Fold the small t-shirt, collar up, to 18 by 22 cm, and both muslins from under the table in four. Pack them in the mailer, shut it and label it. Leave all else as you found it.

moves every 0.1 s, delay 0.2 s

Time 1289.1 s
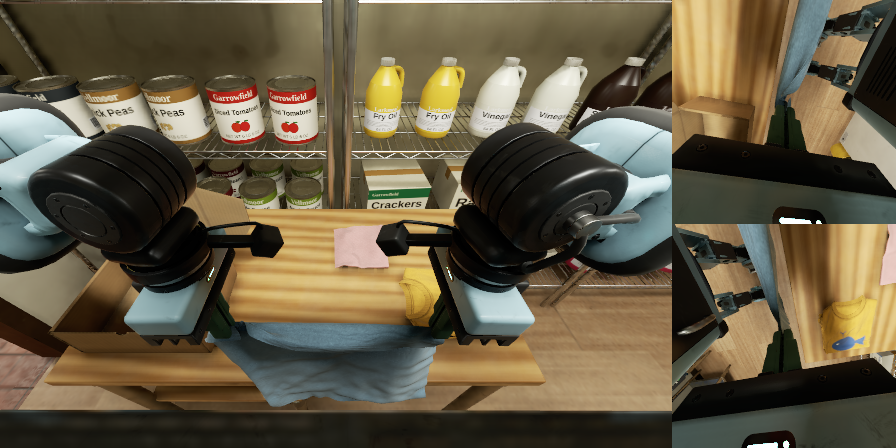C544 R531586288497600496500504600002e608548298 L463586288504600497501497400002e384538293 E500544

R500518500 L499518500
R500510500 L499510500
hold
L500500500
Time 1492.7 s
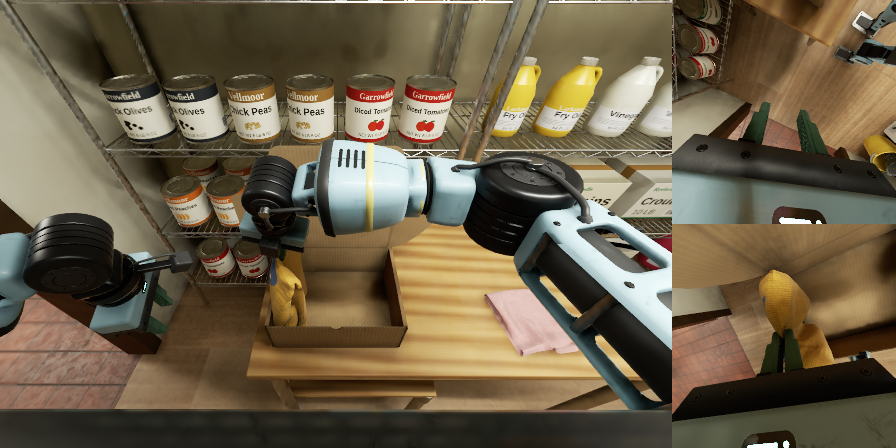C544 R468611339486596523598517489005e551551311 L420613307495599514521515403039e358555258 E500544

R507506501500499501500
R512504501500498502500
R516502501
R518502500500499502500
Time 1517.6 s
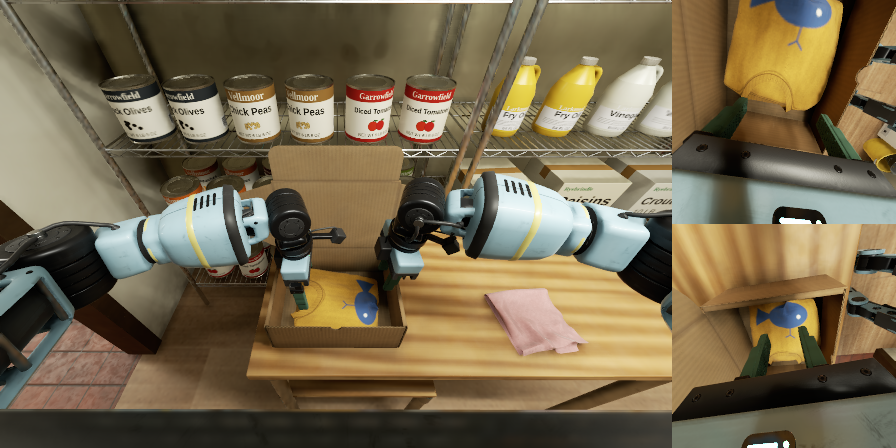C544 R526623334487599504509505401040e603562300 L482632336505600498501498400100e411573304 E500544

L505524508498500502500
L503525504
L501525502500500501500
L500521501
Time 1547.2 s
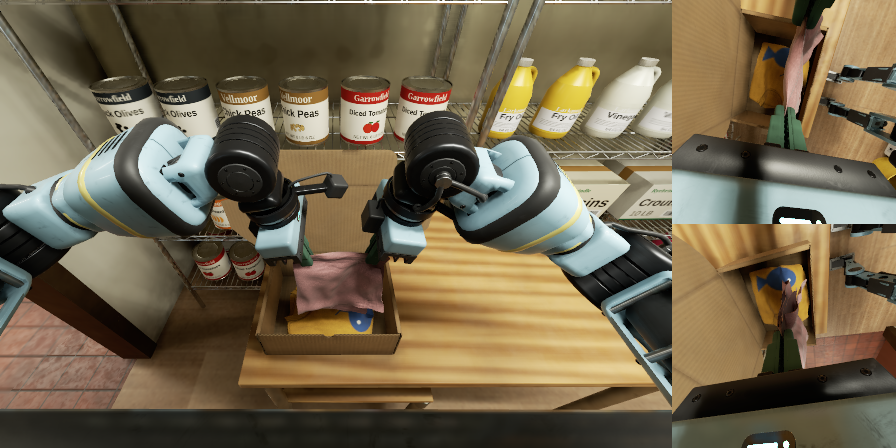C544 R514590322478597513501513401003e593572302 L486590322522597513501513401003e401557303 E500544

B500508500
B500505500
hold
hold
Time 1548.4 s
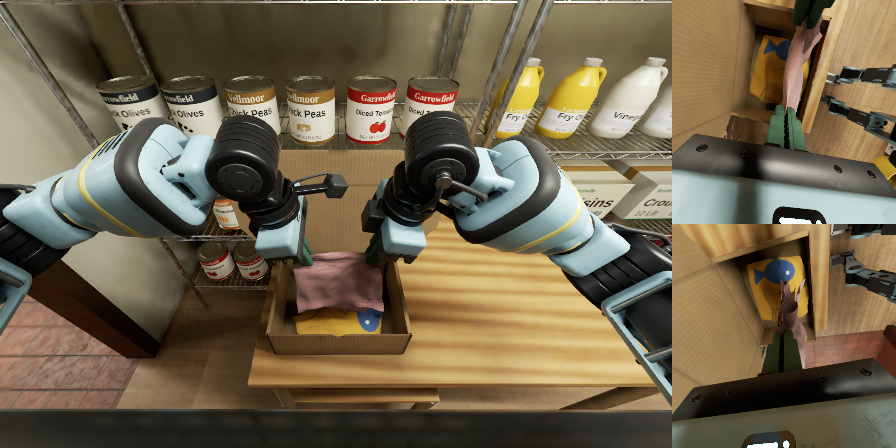C544 R513590322478597513501513401003e593572303 L486590322522597513501513401003e400557303 E500544

hold
R500500500
hold
hold
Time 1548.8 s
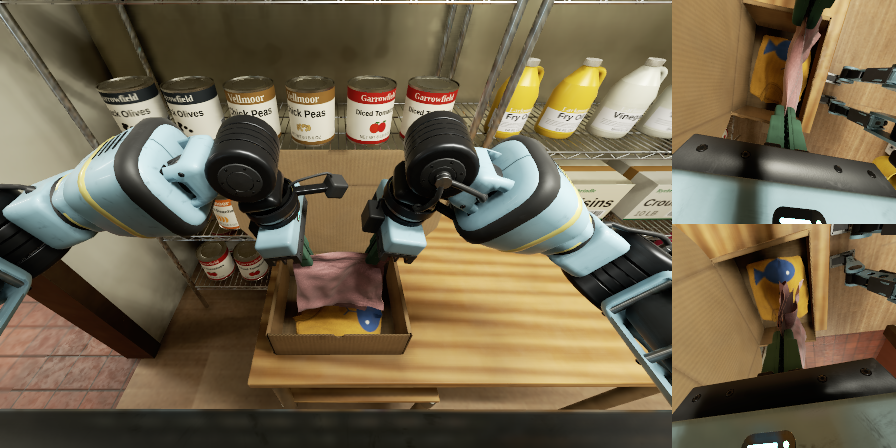C544 R513590322478597513501513401003e593572303 L486590322522597513501513401003e400557303 E500544

hold
hold
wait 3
R500503500 L500503500
R499507500500499500500 L500507500
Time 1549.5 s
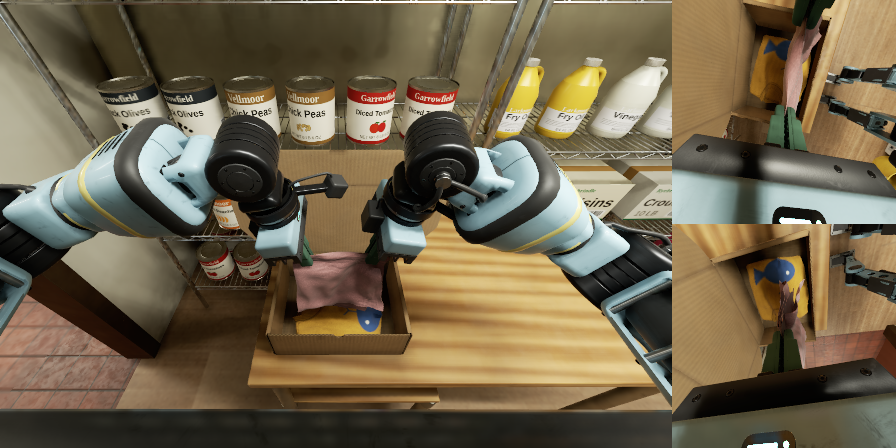C544 R513590322478597513501513401003e593572303 L486590322522597513501513401003e400557303 E500544

R499512500501498500500 L499512500
R499514500501497500500 L499514499
R498515499501497500500 L499515499
R498515499501497500500 L500515499
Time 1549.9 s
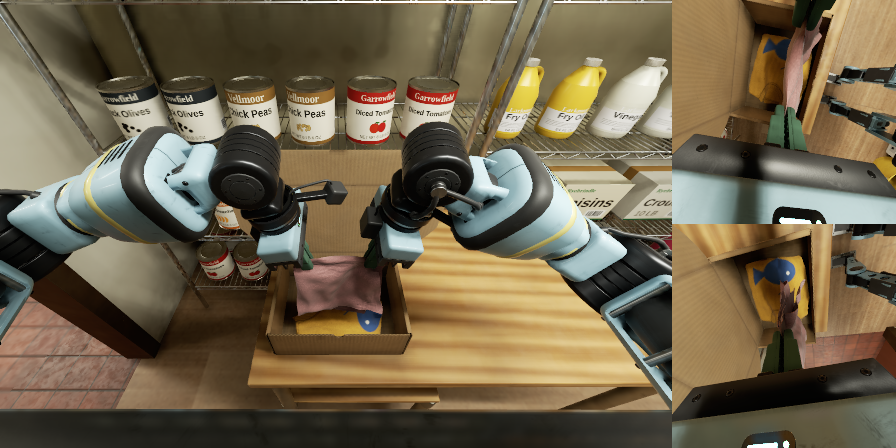C544 R513594322477597513503514401003e593575301 L485594321522597513501513401003e400559303 E500544

R499516499501497499500 L500516498
R500516499 L500516498
R500515498500499500500 L500515498
R500516497499499500500 L500515497
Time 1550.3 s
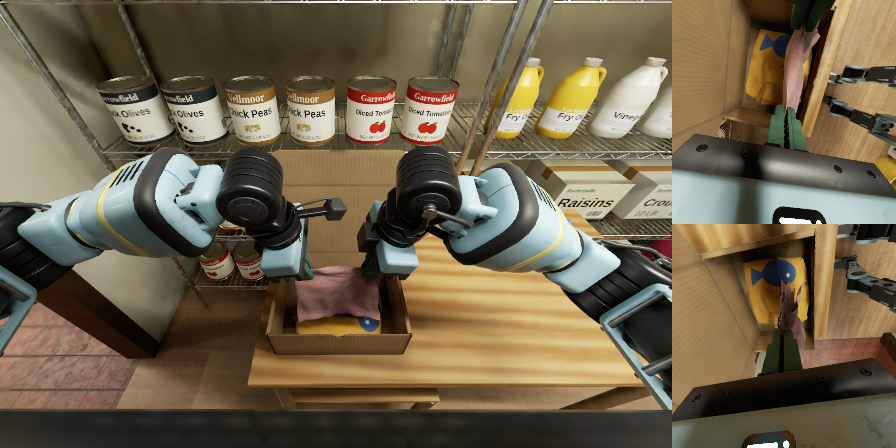C544 R512601321478597513507515401003e594578300 L485601321522597513501513401003e399563302 E500544

R500515496 L500515496499499499500
R500515495499500500500 L500515495
R500515495499500500500 L500515495498500500500
R500515495498500500500 L500515495
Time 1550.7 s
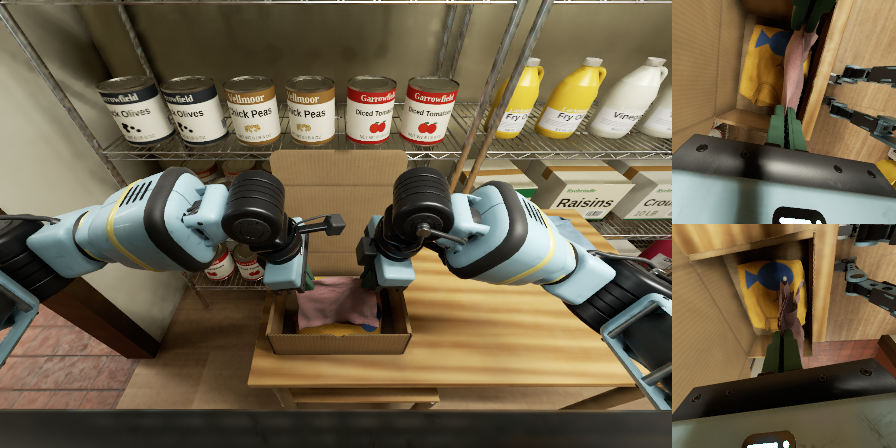C544 R512608320477597512508514401003e595581298 L485608319522597513502513401003e398567300 E500544

R500516495 L500516495499500500500
R500516496499500500500 L499516496499500500500
R500515497499500500500 L499515496498500500500
R500513499499500500500 L500513499
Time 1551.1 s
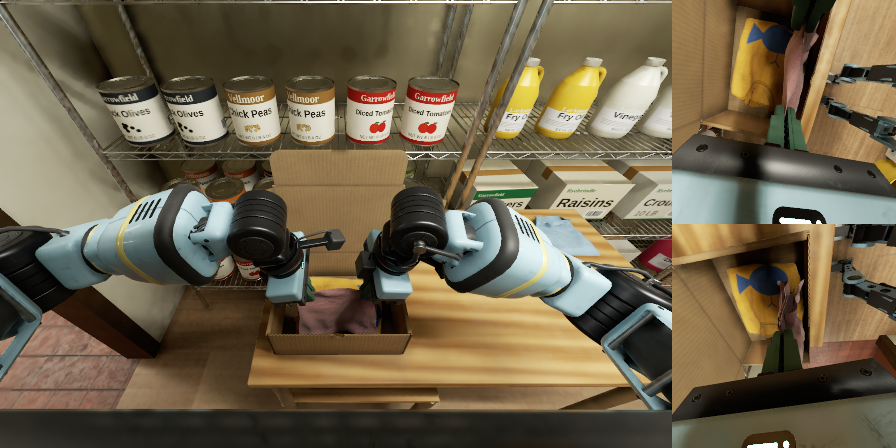C544 R512614317478597510508512401003e596585296 L485614317522597510501510401003e398571299 E500544

R500509505500500500500 L500509505500500500500
R500507511501500500500 L500507511502500500500
R500505516502500500500 L500505516
R500504518503500500500 L500505518502500500500
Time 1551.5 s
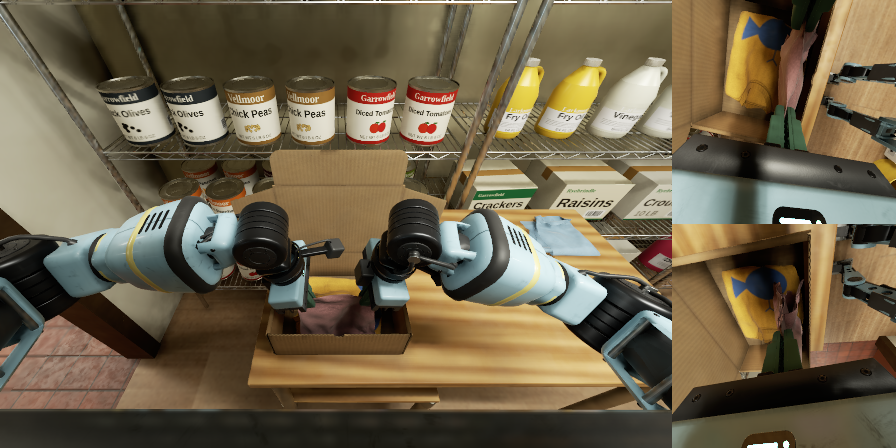C544 R512619319478597510508512401003e596587295 L485619319522597510501510401003e398573299 E500544

R500505518503500500500 L500505518503500500500
R500506516503500500500 L500506516503500500500
R500507515503500501500 L500507515503500500500
R500508514503500501500 L500508515504500500500
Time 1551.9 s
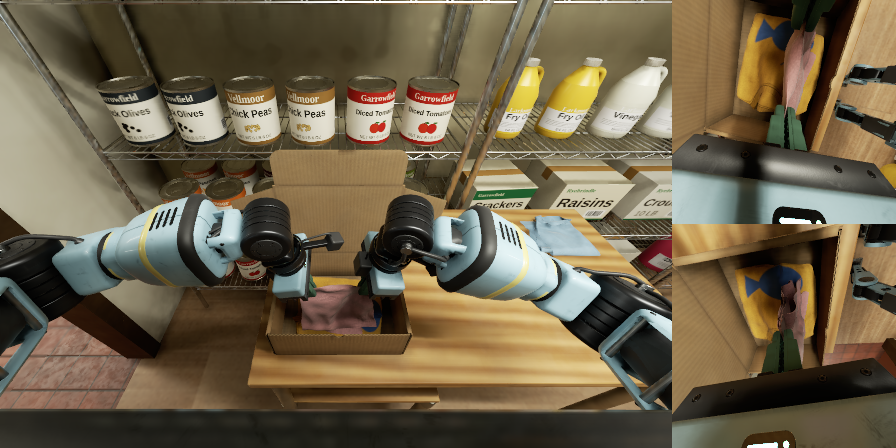C544 R512621327478597513508515402003e595587295 L485621326522597514501514401003e399573299 E500544

R500509514504500500500 L500509514504500500500
R500509514504500500500 L500509513503500500500
R500510513503500500500 L500509513503500500500
R500510512504500500500 L500510512504500500500e502501501
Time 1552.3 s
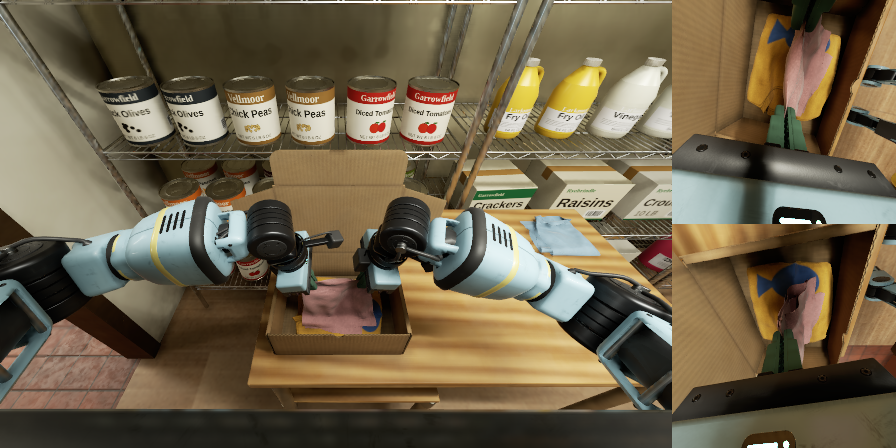C544 R512625333477596518508520402003e595588295 L485625333522596518501518402003e400575299 E500544

R500510512504500500500 L500511512504500500500
R500511512505500500500 L500511512505500500500
R500512512505500500500 L500511511505500500500
R500513511505500500500 L500512510505500500500
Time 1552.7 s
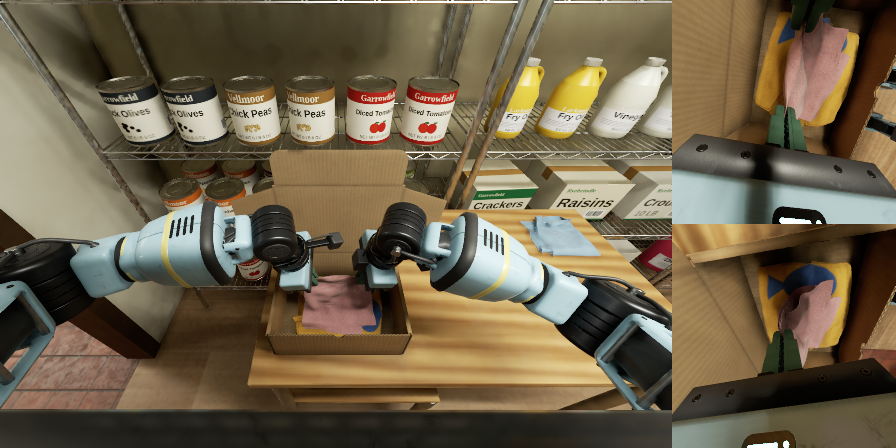C544 R512629338477594524508526404003e594589294 L485629338522594524501524403003e401576299 E500544

R500512510505500500500e500502498 L500513510505500500500
R500512510505501500500e500502498 L500513510505500500500
R500512510505501500500 L500513510504500500500
R500514509504500500500 L500513509504500500500
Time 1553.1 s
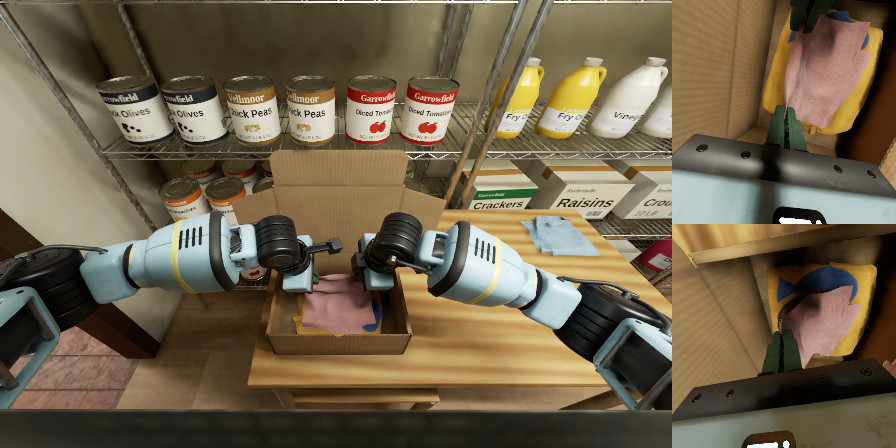C544 R512635343477593530508533406003e594591293 L485635342522593531501531405003e402578298 E500544

R500513509504500500500 L500513509505500500500
R500513508505500500500 L500513509505500500500
R500514508505500500500 L500514508504500500500
R500513508504500500500 L500513508504500500500
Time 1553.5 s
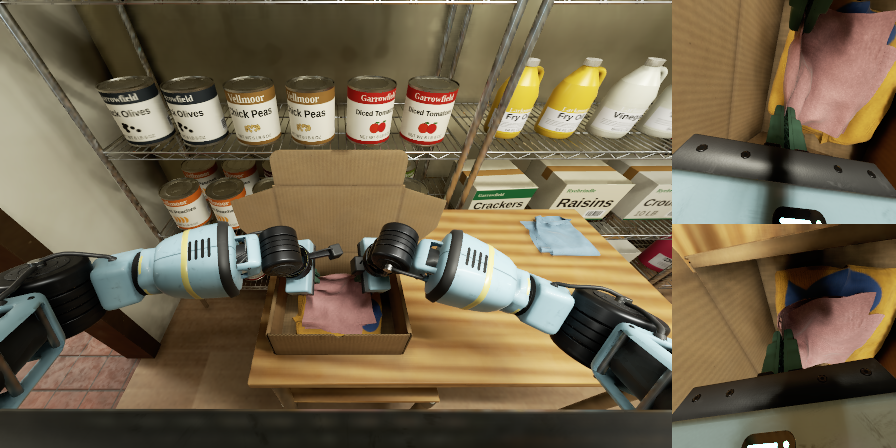C544 R512641347477590536508539408003e593593292 L485641346522590537501537407003e403581297 E500544

R500511506503500500500 L500511506504500500500
R500508504503500500500 L500508504
R500504502
L500501501501500500500
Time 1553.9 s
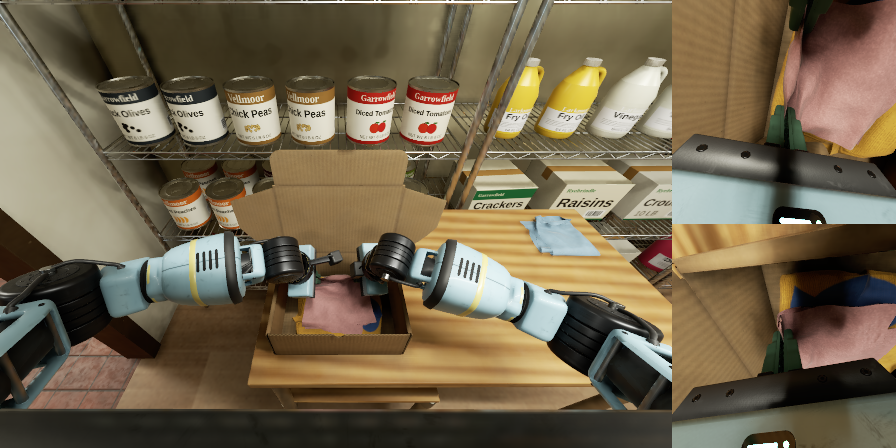C544 R512645349477589541508543410003e592595290 L485645349522589541501542409003e404584296 E500544

L500500500
hold
hold
hold
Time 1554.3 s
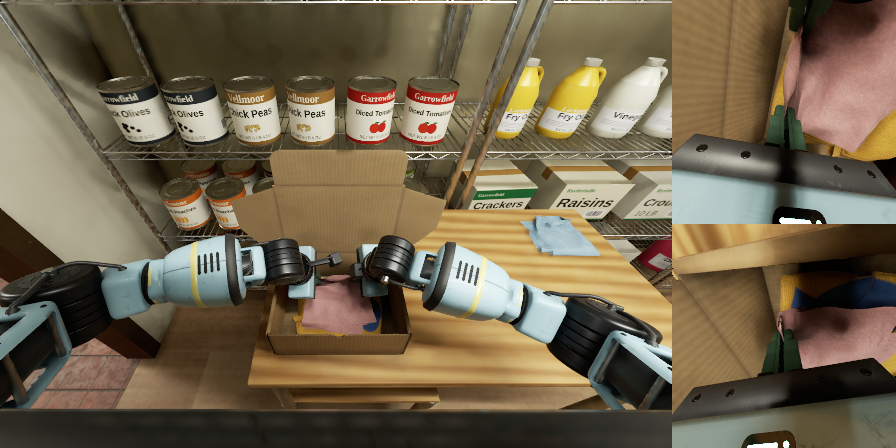C544 R512646349477588541508544410003e592595290 L485646349522588542501542409003e404584296 E500544

R500499503501500500513 L500500503501500500513
R500499507502500500521 L500499507502500500521
R500499508502500500500 L500499508502500500500
R500499507502500500507 L500498506502500500503
R500498505503500501500 L500498504502500500500
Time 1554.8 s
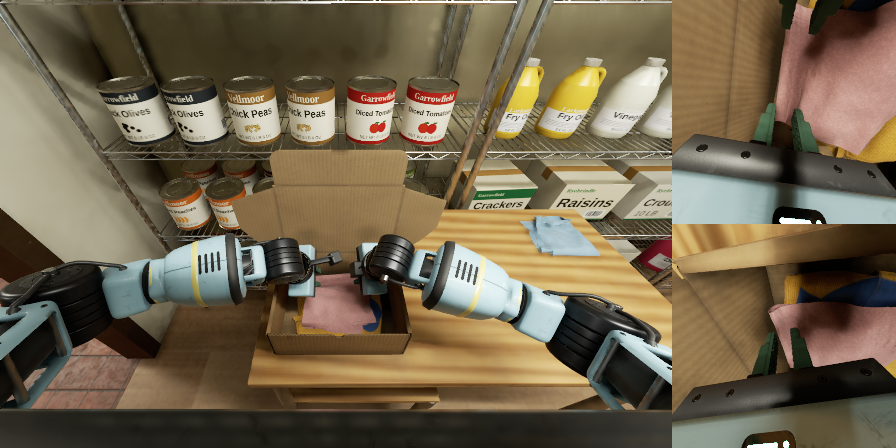C544 R512645351477588543508545411024e592595291 L485645351522587543501544410024e404584296 E500544

R500498504 L500498504502500500500
R500496502501500500500 L500496503502500500500
R500492501 L501492502
R500486500 L500487500
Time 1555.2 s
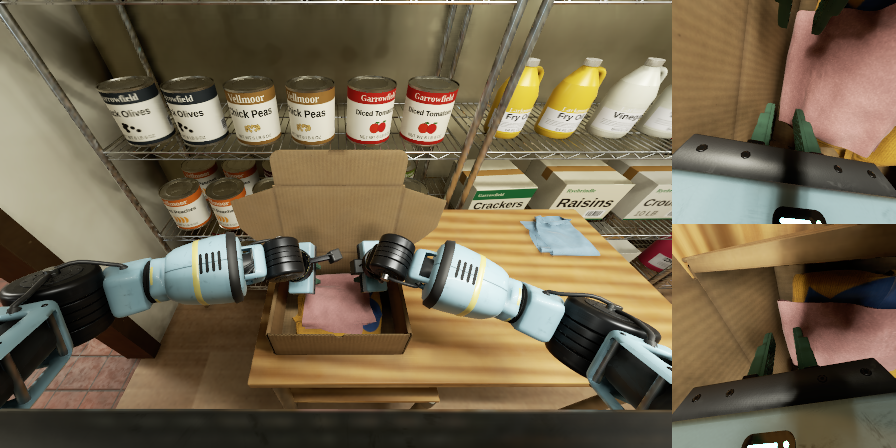C544 R512644353477586545508548413026e592595291 L485644353522586546501547412026e404584297 E500544

R500482498500500500504e503490505 L500482498499500500504
R500478494497500500500 L500477494497500500500
R500475488494500500504 L499475489494500500504
R503473481490500500500 L496474481490500500500
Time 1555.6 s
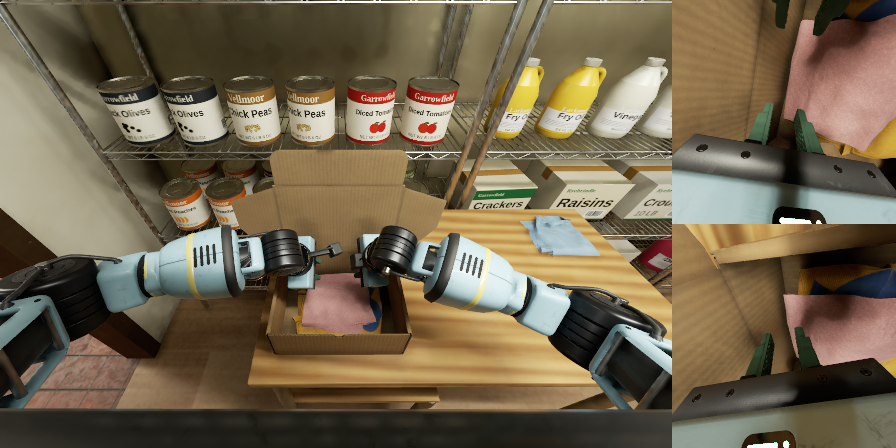C544 R512637352477587544508547412030e593592293 L485637352522587545501546411030e403581298 E500544

R506473474487500500506 L494473474487500500506e490482504
R507476471486500500500 L493475471486500500500e490483503
R507481471486500500504 L493482471486500500504e492488501
R506486476487499500500 L495487476486500500500
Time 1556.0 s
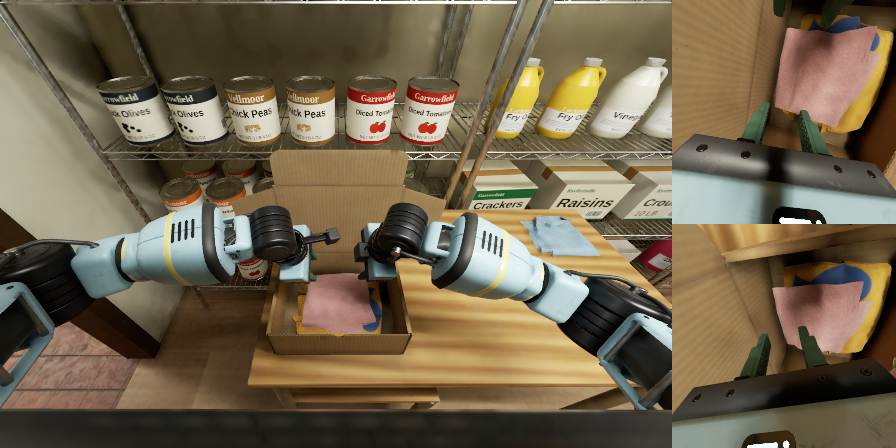C544 R514626342477593529507531405040e596587294 L483626342522593529501530405041e399574299 E500544

R505492481488499499500 L495492482488500500500
R503497490492500499500 L497497490493500500500
L499499497497500500500
hold
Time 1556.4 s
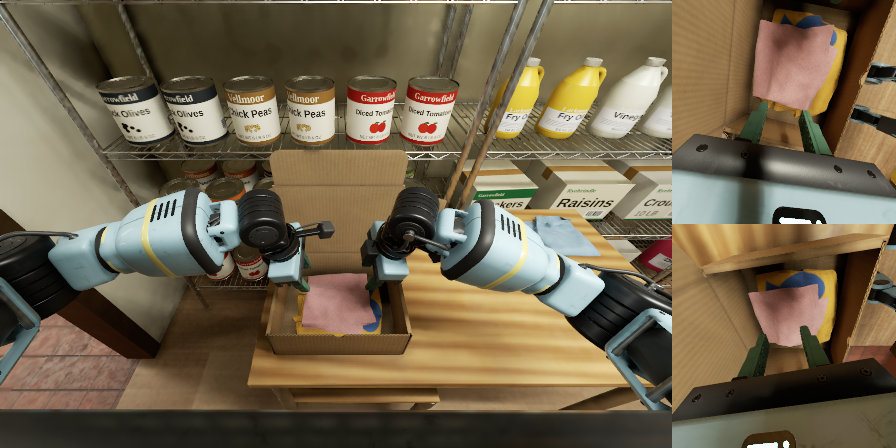C544 R516622334477596514508516402044e597585295 L481622334523596515501515401045e397571298 E500544

hold
hold
hold
B500498500
B500495500
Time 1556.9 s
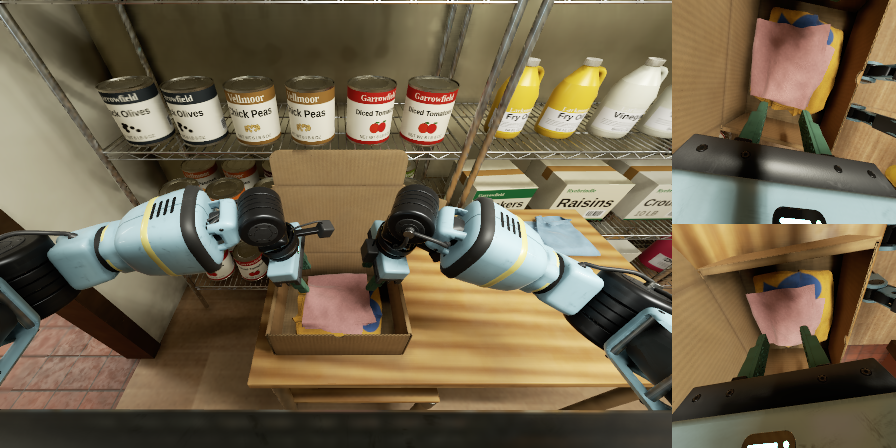C544 R516622334478597513508516402044e597585295 L481622334522597514501514401045e397571298 E500544

B501492500
B501490500
B501489500
B501487500
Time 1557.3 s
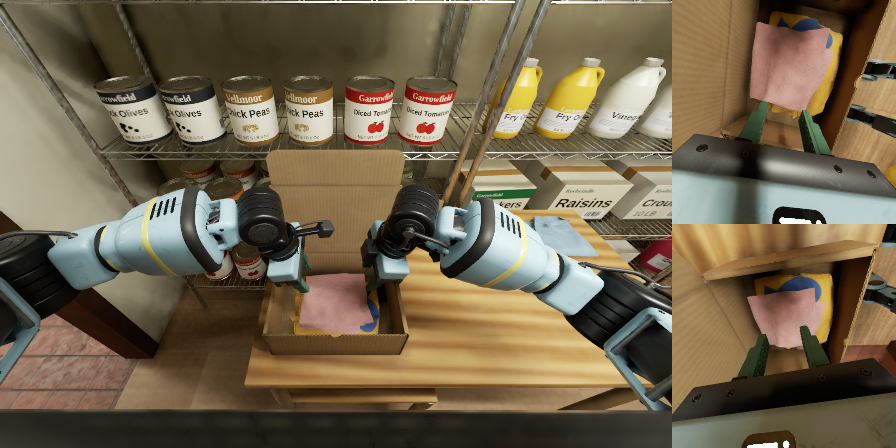C544 R516622334478597513508516402044e597585295 L481622334522596514501514401045e397571298 E500544

B501485500
B501483500
B501482500
B501480500
